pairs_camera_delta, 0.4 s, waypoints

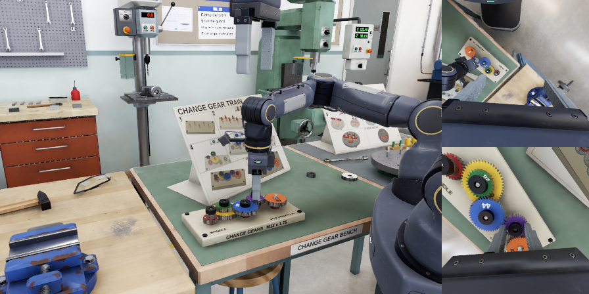R 95 122 920, 0 96 29, 7 -29 95, 34. L 60 -142 585, -1 96 29, -42 26 -87, 110. Base. Camera 449, 1 -96 -29

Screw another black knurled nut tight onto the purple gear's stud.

R: position x=+0 y=+0 z=+0 rotation rx=+0.0 ry=-29.6 rz=-9.1 grip=-34 | L: position x=+0 y=+0 z=+0 rotation rx=-0.1 ry=+0.0 rz=+0.0 | base forward=+0 left=+0 turn_left=+0.0
